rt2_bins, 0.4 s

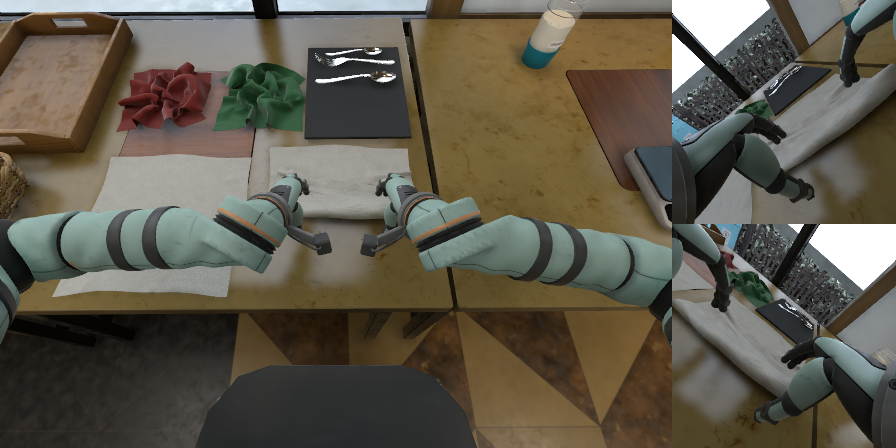R 434 -79 63, 12 17 -98, 99 1 13, 67, tips 13 -1 105, 17 78 105, 3 79 105. L 435 57 61, 12 -18 -98, -99 -1 -12, 69, tips 13 2 104, 18 -80 105, 4 -80 105. Base. Head 0 52. Camera 161 0 543, 46 0 -89, 0 -100 0

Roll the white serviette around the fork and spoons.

0 149 131 124 131 143 128 52 128 128 128 128 129 128 128 128 129 154 120 124 122 142 126 28 128 128 128 128 128 128 128 128 128 128 128 128 128 128
